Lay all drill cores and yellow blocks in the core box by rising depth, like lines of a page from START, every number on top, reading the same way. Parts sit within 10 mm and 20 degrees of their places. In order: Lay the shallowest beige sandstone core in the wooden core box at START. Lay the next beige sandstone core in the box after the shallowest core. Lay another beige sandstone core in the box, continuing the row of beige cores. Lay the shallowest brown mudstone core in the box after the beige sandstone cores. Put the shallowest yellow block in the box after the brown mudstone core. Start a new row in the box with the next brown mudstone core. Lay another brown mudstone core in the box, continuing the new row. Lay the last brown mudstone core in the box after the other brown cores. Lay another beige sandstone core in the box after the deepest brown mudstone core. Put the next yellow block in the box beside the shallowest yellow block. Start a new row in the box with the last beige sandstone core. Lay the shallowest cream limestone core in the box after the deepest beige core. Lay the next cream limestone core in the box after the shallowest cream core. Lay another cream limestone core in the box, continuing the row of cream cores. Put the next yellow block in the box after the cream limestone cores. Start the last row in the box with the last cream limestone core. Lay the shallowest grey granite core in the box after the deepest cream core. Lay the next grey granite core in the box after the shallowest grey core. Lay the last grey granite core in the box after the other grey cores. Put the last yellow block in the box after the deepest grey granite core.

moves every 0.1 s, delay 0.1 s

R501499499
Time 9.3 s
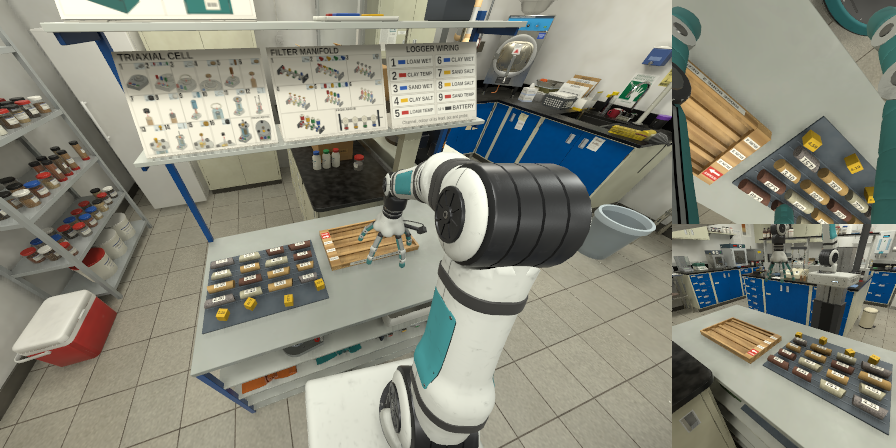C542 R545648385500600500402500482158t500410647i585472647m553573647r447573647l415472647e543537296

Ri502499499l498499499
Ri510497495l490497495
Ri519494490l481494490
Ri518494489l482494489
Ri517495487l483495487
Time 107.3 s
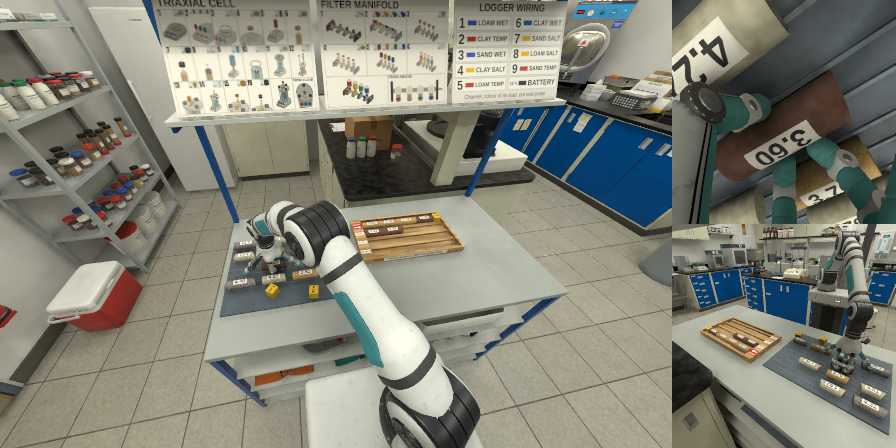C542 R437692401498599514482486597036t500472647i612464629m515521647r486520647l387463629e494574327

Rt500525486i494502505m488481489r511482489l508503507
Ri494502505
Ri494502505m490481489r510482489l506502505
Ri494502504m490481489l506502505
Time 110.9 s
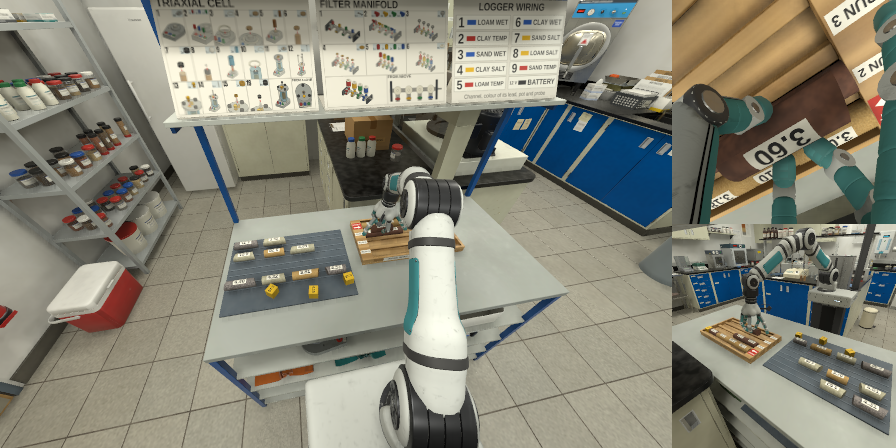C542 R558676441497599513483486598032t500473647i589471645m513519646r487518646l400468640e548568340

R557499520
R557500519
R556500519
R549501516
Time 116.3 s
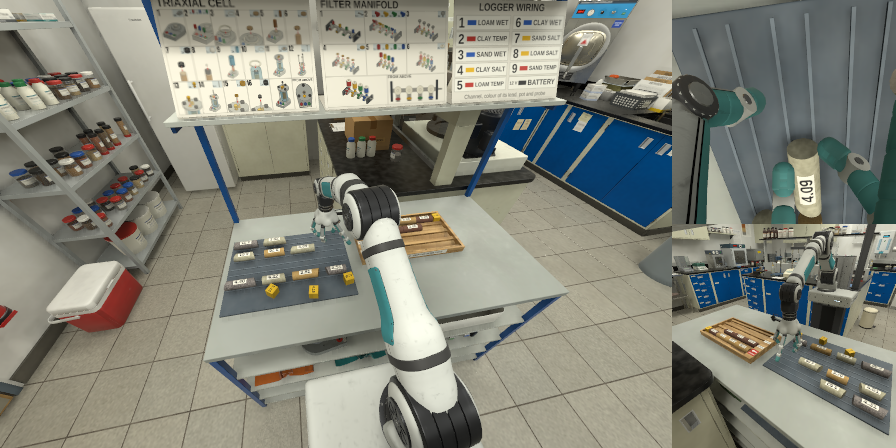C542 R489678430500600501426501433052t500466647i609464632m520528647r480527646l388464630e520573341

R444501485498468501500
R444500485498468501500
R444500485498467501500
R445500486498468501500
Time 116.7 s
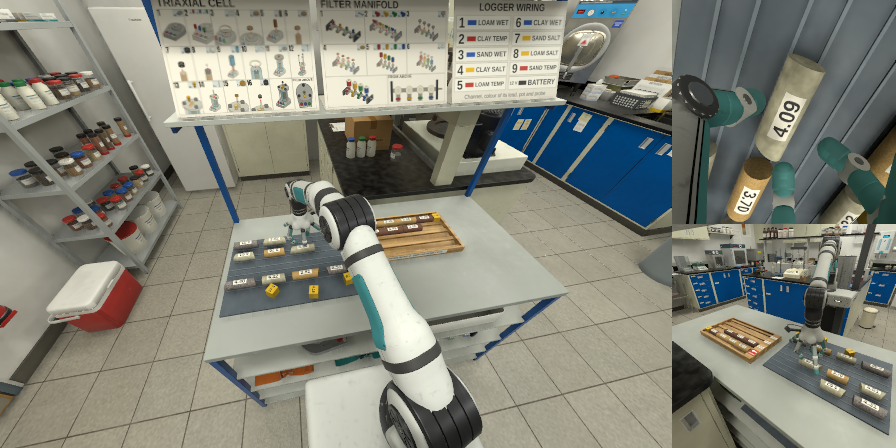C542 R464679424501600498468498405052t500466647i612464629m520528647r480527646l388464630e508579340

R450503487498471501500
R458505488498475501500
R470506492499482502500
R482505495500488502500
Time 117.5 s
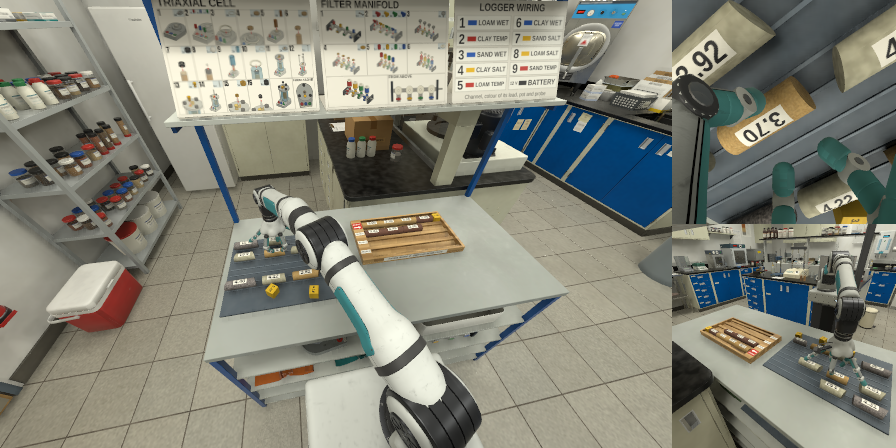C542 R439682418501600495518495402052t500466647i613464629m520528647r480527646l388464630e495594339

R502500499
R502505499
R503511498
R503516498
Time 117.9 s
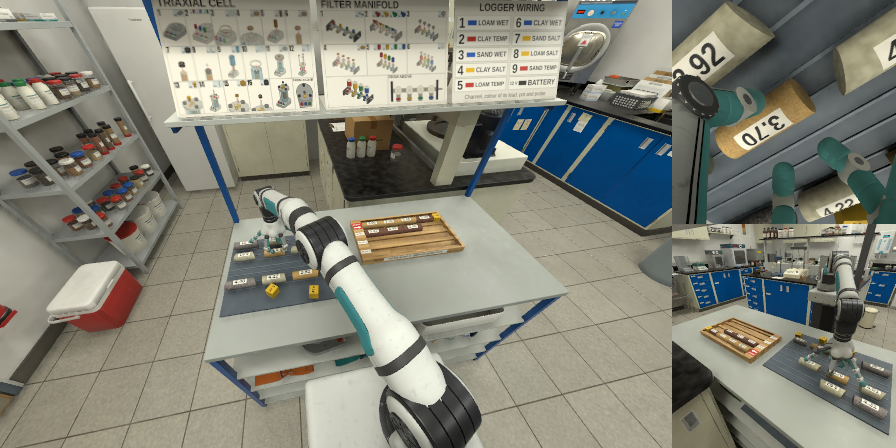C542 R439684418501600495518495402052t500466647i613464629m520528647r480527646l388464630e495594340

R502518498t500502500m499499500r501499500l499499499
R501516498t500503499i499500501m498498499
R501511498t500507497i496501503m496495498r503496498l501500501
R501506499t500501500i500499500m500499500r501500500l499500499
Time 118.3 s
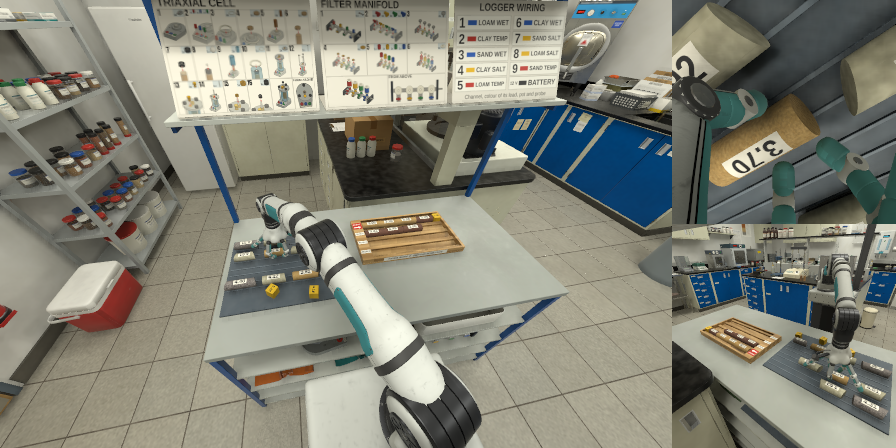C542 R440692417501600495518495402049t500468646i612464630m519526646r480527646l388463630e494597340

Rt500498501i501499499m501501501
hold
Rt500500501m500500501r500500501
R502498499t500504500m497496500r502497500
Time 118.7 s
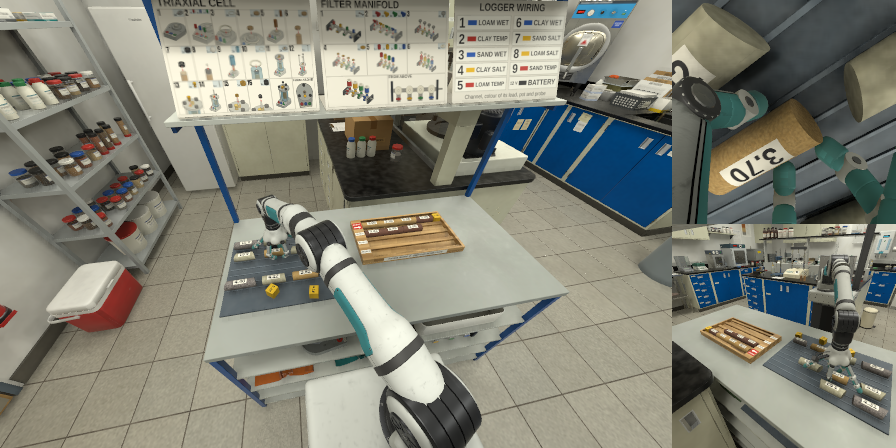C542 R440693417501600495518495402049t500468646i612463629m519526647r481526646l389464631e494598340

Rt500505500r502496500
Rt500505500m497495500r503496500
Rt500500499m497496500r502496500
Rt500499500m499500500r503496500
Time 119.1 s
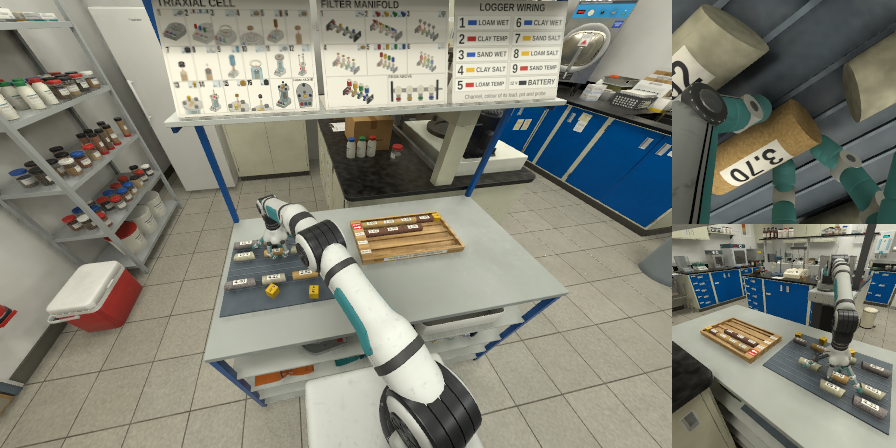C542 R440693417501600495518495402040t500472647i612463629m516522647r483523647l389464631e494597340

Rt500501500m499499499r500499500
Rt500511496i498501502m495492496r504495497l500500499
R501499499t500520490i494502505m490485492r509488493l503501502
Rt500525486m487481489r512483489l505502504
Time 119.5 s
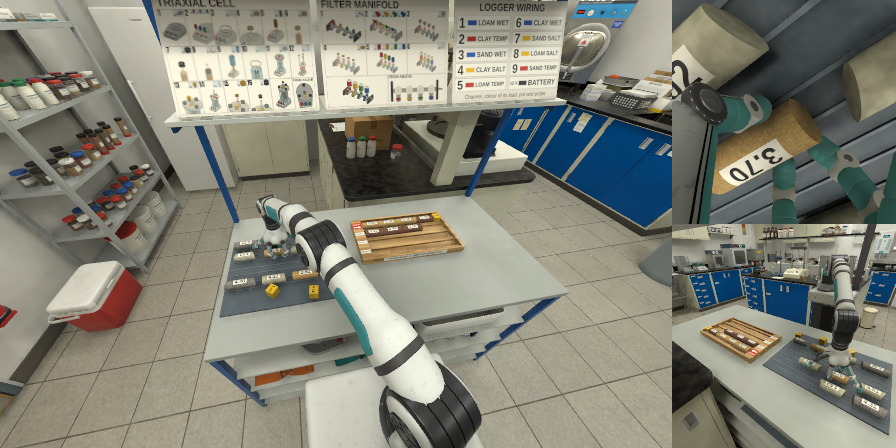C542 R440693417501600495518495402036t500473646i611463630m515521646r485521646l390464632e494597340

Ri494502505l505502504
Ri494502505r509483490l503501503
Ri494502505m490481489l502500501
Ri494502504m491481489
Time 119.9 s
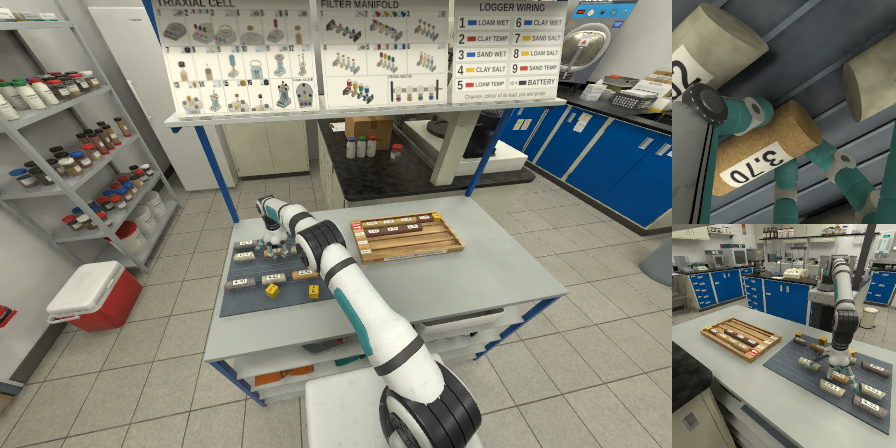C542 R440693417501600495518495402033t500474646i604466637m512521646r487521645l399467639e494597340

Ri494502504l502501501
R501496499i494503504r507483490l504502503
R501489500i494503504r507483491l505502503
R502478500
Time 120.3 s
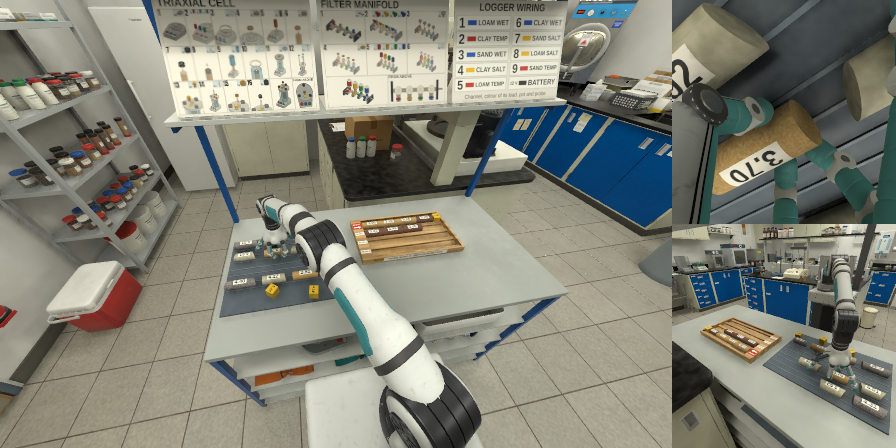C542 R440692417501600495518495402033t500474646i597469642m512521646r487520645l402468641e494597340

R503463501500501500500i496501502m492480489
R508454503500504500500l502501501
R528464508501516500500m493480489l503501501
R549481512501529499500i498500501r506482491
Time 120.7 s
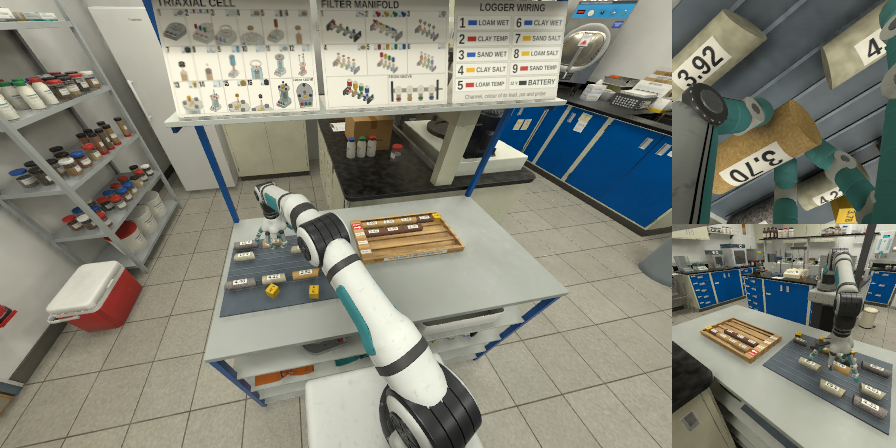C542 R442677419501600496512496401033t500474646i592470644m513520646r487520645l406470643e496591339

R559492513501535499500l503501501
R560497514501536499500
R561500513501536499500
R561500513501537499500
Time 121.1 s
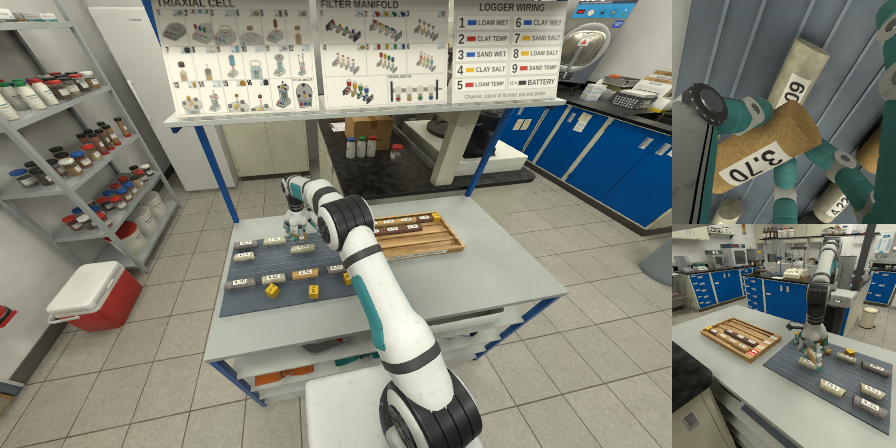C542 R467675425500600497460497409033t500474646i590470645m513520646r487520645l410471644e508579340

R561499514501537499500
R561500514501536499500m494479489l501500501
R561500514502536499500
R561500514502536499500
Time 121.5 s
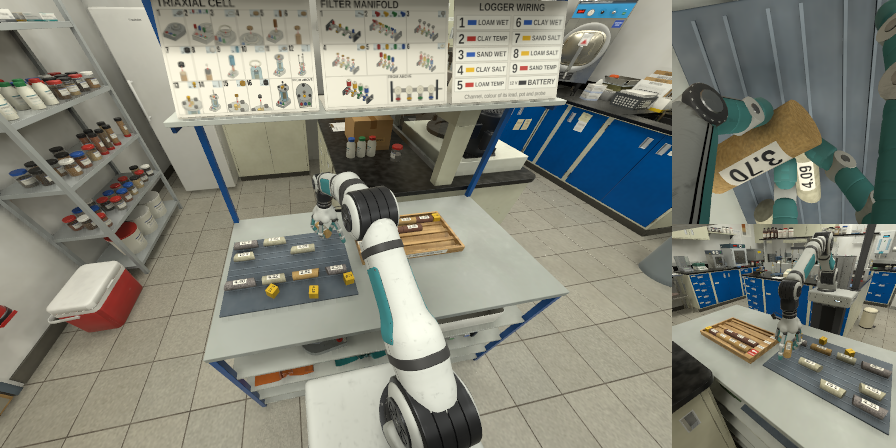C542 R494675431500600498417499445033t500474646i590470645m513520646r487520645l410471645e520574341

R561500513501537500500m494479489r505482490
R560500513501537500500
R561500514501536500500
R561500514502536500500
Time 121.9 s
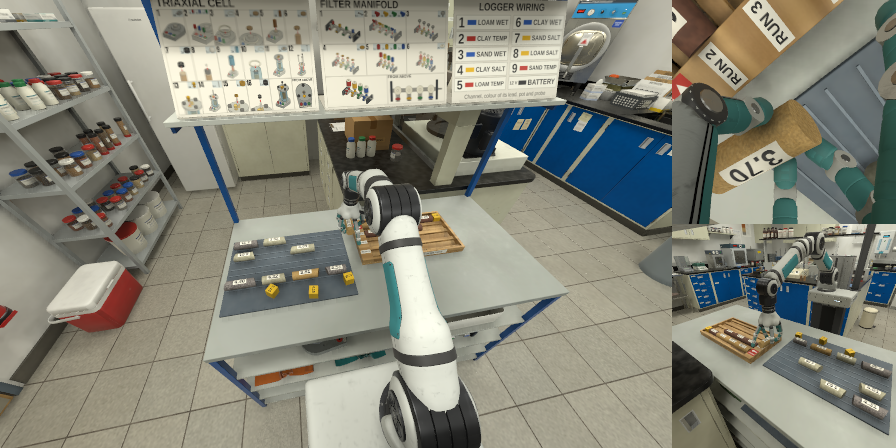C542 R521676438500600500400500498033t500474646i590470645m513520646r487520645l411471645e531573344

R561500513502537500500m495479489r504482491
R560499514501537500500
R560500514501536501500
R560501513501536501500
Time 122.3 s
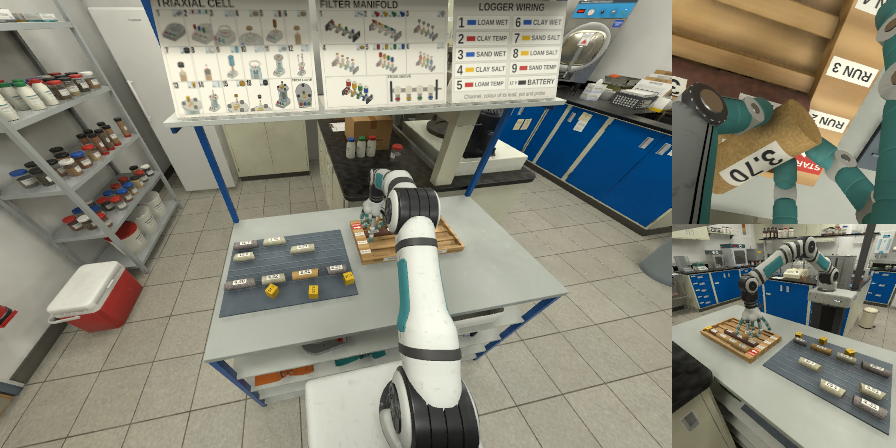C542 R547677444499600502415498552033t500474646i590470645m513520646r487520645l411471645e543577347

R561500513502536501500
R560500514502536501500
R555499513501534501500r503482491
R548500510501529501500
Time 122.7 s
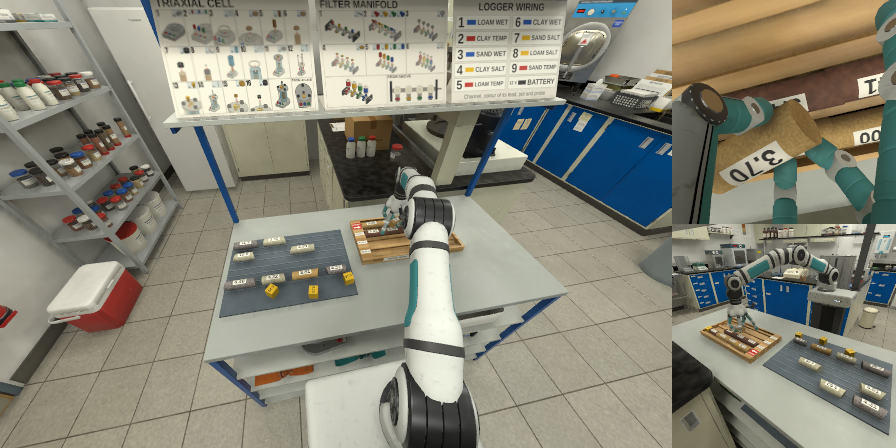C542 R574677450498600504455496589033t500474646i590470645m513520646r487520645l411471645e555587350

R535500507501522500500
R522499504501514500500
R510498502500507500500m496479489r502482491
hold
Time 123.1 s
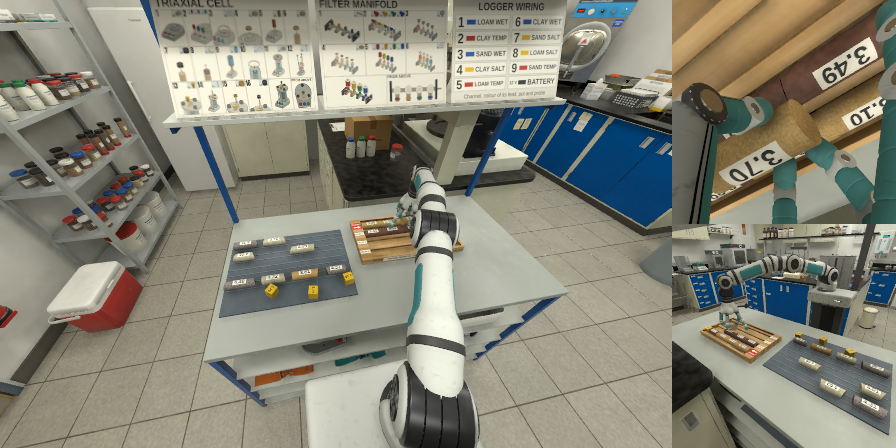C543 R587678454499600505483495598033t500474646i590470645m513520646r487520645l411471645e563598353

hold
R499498498501499499500
hold
Rm497479490r502482492
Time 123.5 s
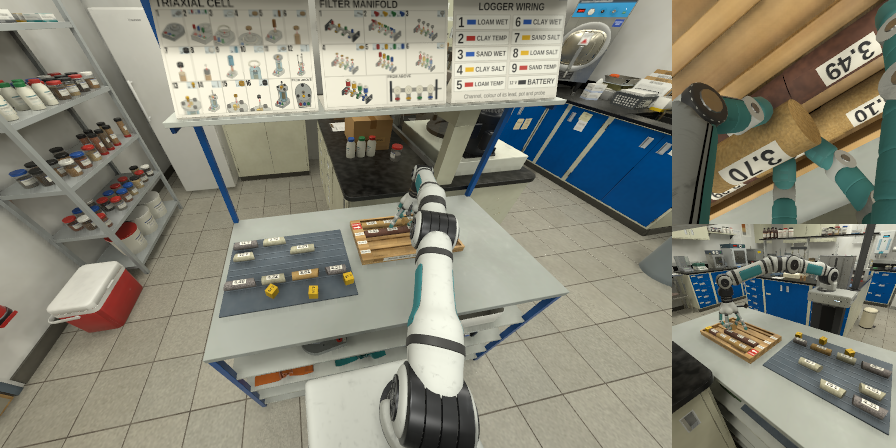C543 R588678454499600505484495599033t500473646i590470645m513520646r486519645l411471645e563599353

hold
hold
R499498499
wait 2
R499499498
Rm498479490r501482492
hold
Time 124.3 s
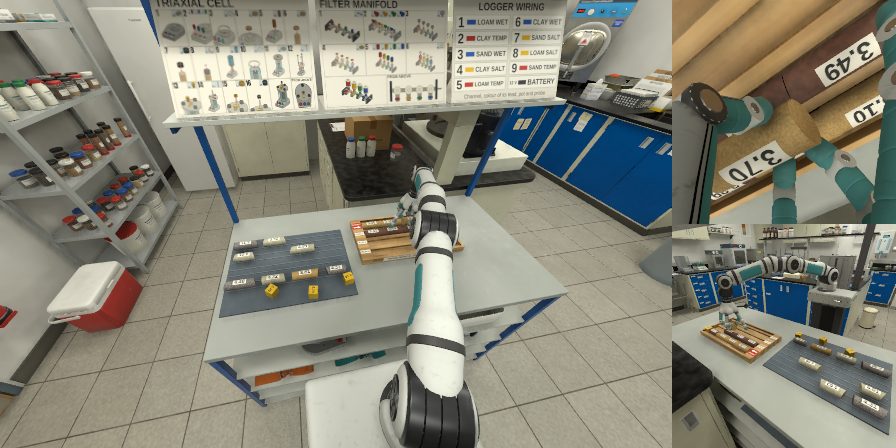C542 R587678454499600505483495598033t500473646i590470645m513520646r486519645l411471645e563599353

B500496500
B500484500
B500469501
B500456501
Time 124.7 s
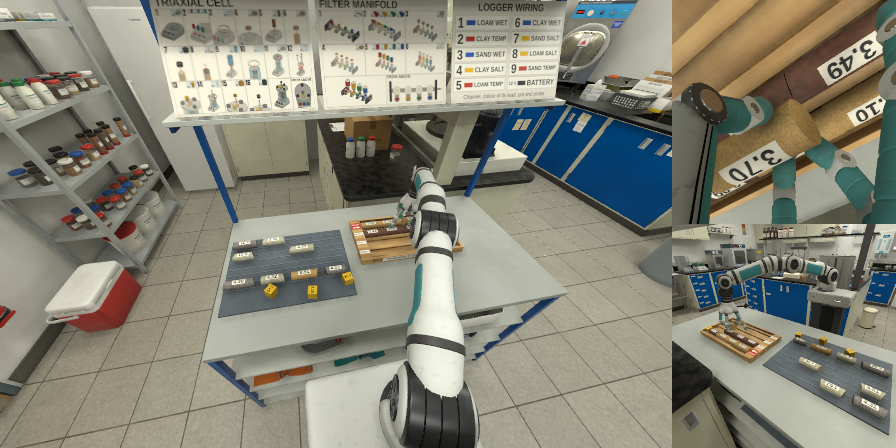C542 R588678454500600505483495598033t500473646i590470645m513519646r486519645l411471645e565598353

B499450501
Rm499479490r500482492 B499451501
B500459500
B500473500
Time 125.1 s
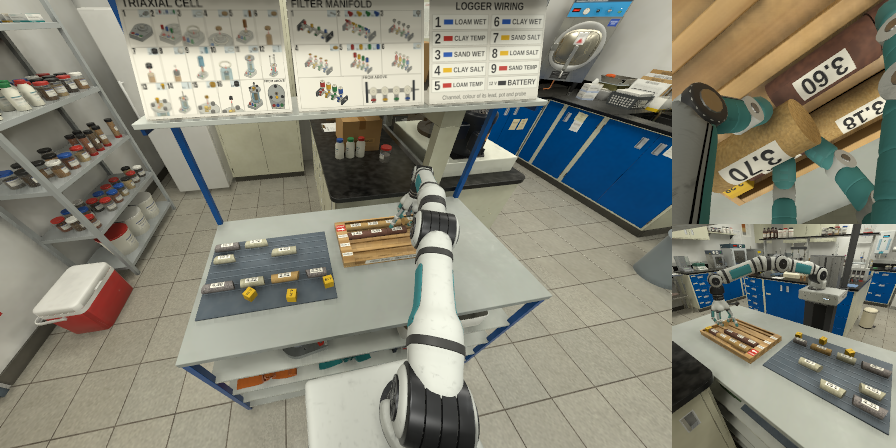C543 R587678454499600505483495598033t500473646i590470645m513519646r486519645l411471645e562599353

B500489500
hold
hold
hold
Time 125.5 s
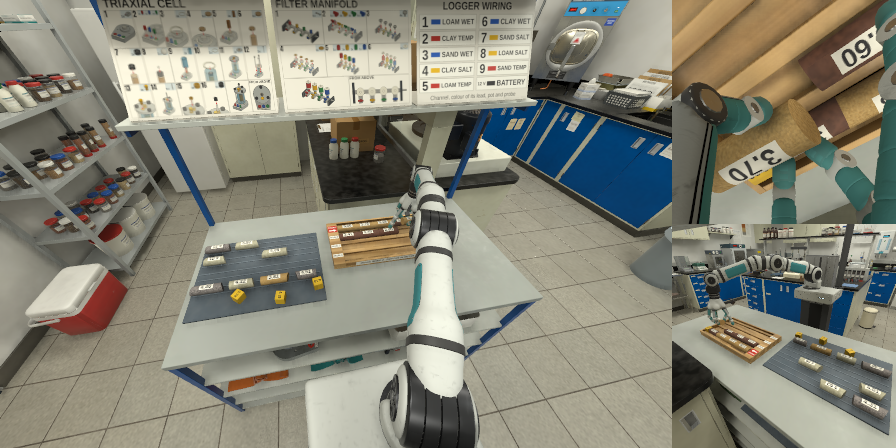C543 R586678454499600505483495598033t500473646i590470645m514519646r486519645l411471645e562598353

hold
hold
Rm500479490r499482492
hold
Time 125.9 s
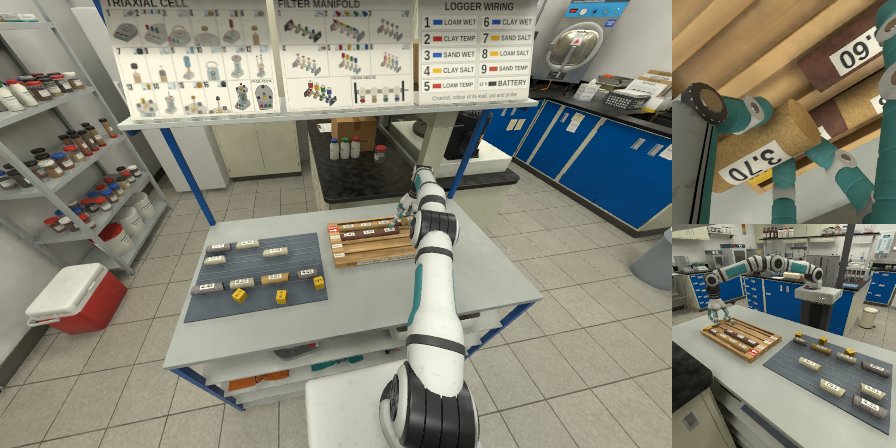C543 R587678454499600505483495598033t500473646i590470645m514519646r486519645l411471645e563599353

hold
R500506498502500500500
R501513498503500500500
R499517497502500500500
R496518498502500500500
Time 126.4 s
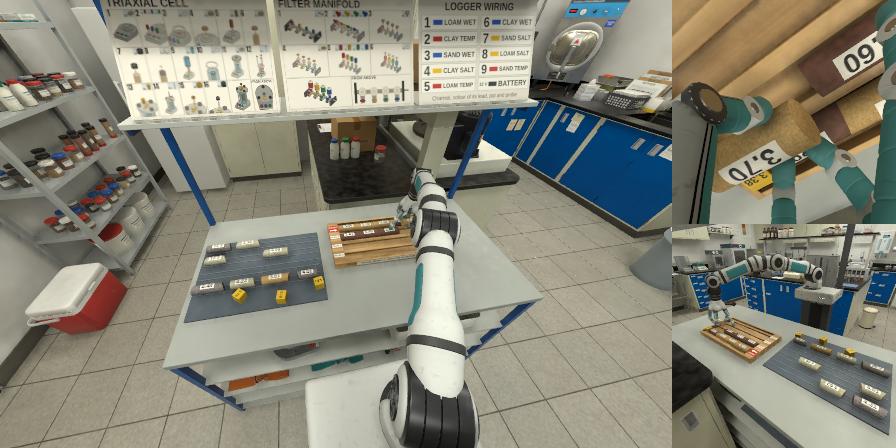C542 R588681454499600507483493598033t500473646i590470645m514519645r486519645l411471645e563597352

R493519498
R493517497t500525486m501479491r498482493
R493511497
R495505498
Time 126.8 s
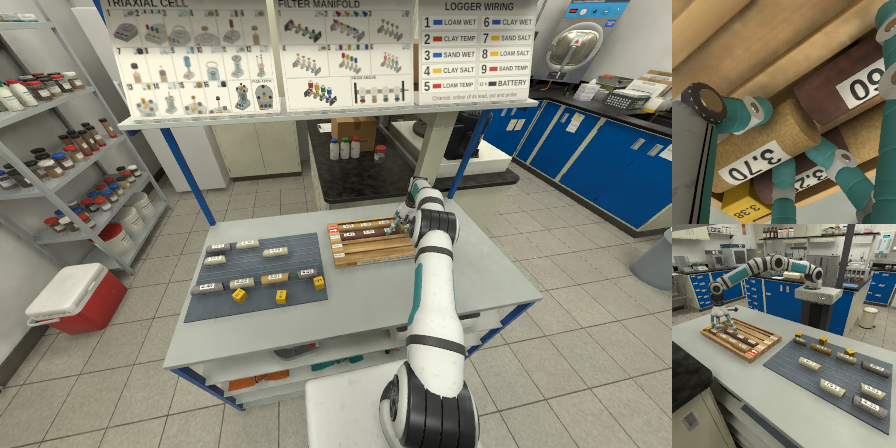C542 R585690453499600509483491598033t500473646i590470645m514519645r486519645l411471645e562598353

R497500498
hold
hold
Rt500519490m497485493r503489495
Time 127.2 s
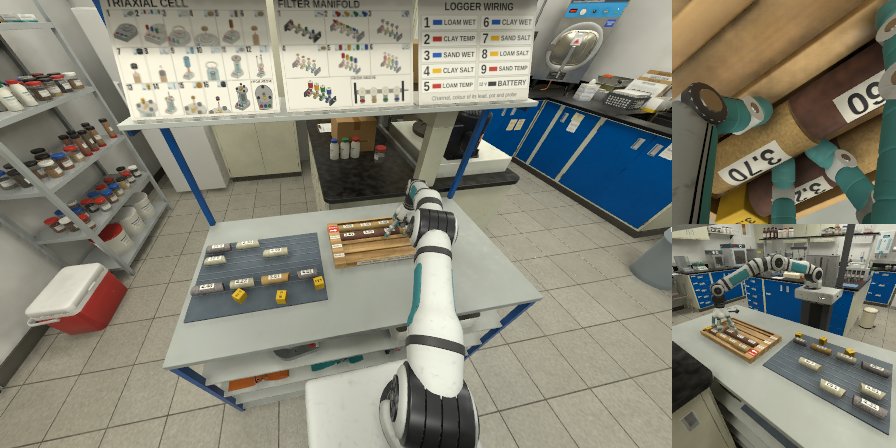C542 R584692453499600509483491598034t500473646i590470645m513520646r486520645l411471645e562598353

Rt500507497m500495498r500495498
R498499499t500499500m501500500r499500500
R498498499m501500500r499500500
Rm501500500r499500500
R499496498t500500499m501500500r499500500
R500488498t500498500m503502500r498502500
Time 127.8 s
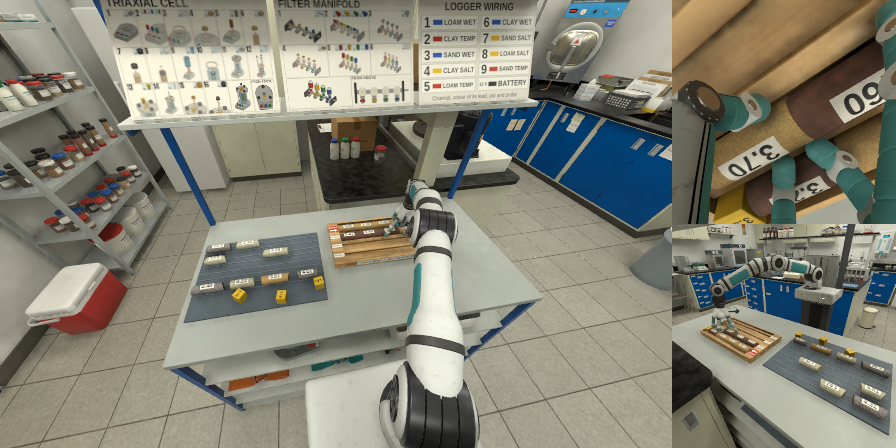C542 R584691453499600509483491598037t500471646i590470645m514521646r485520646l411471645e562598353

R499479498t500497500
R492470495499503501500i509497495m503504500r498504500l490497495
R482465489499507501500t500499500i513496492l487496492
R466475480499513501500t500497500i513496492m503504500r497505500l487496492
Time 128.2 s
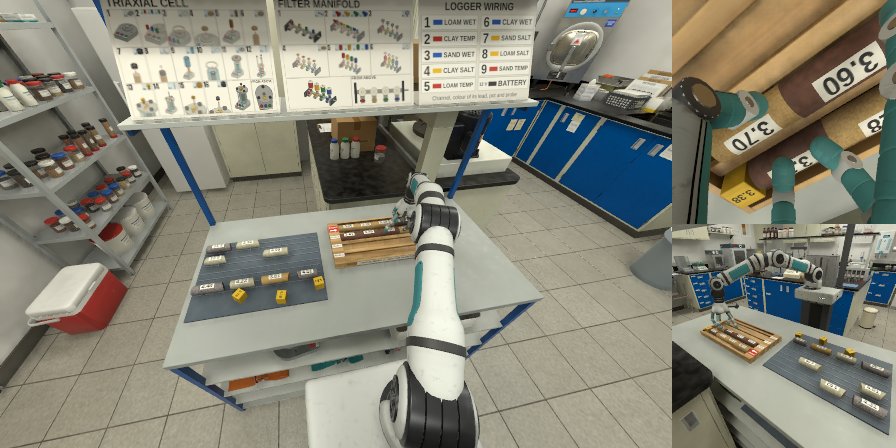C543 R581681452498600508487492599044t500468646i595469643m517524646r483523646l405469643e561592351

R453490473499519501500i511497492m503503501r497504501l490496492
R447498470499521501500i509497493m502503501l490497492
R447499470499521502500i504499496l492497493
R447499470498521502500i504499497l494498495
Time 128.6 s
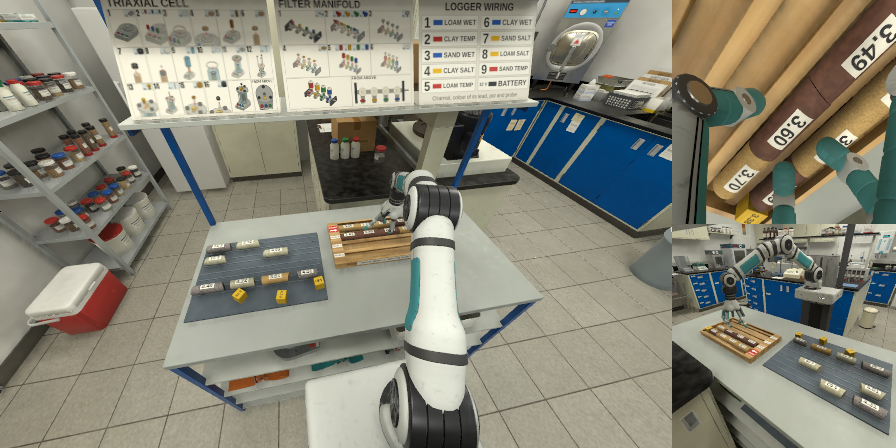C542 R561677441499600508515492599052t500466646i608465634m520527647r480527647l392465633e552574344

R448500470498522502500i504499496
R448500470499522502500i507498494
R448499469499521501500i504499496
R447499469498521501500i504499496
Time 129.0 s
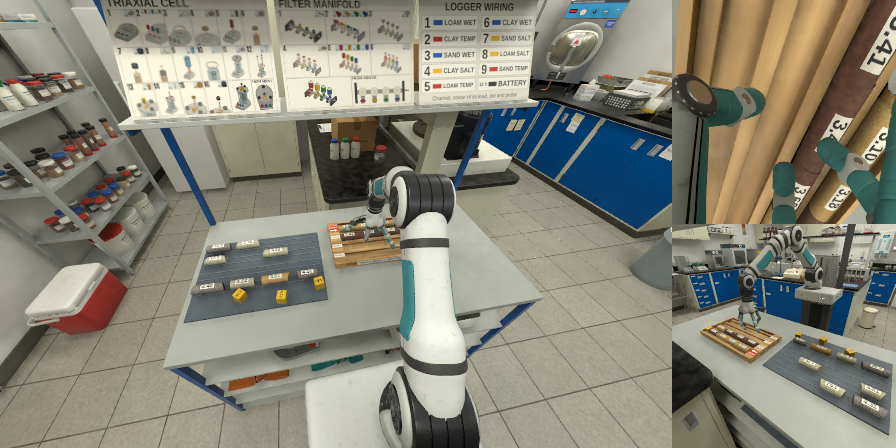C542 R538678428499600507547494588052t500466646i610465632m520528647r480528647l387463629e541563337

R447500470498521502500i504499496
R448500471499521502500i502499498
R448499470499522502500
R448499470499522501500i502499498
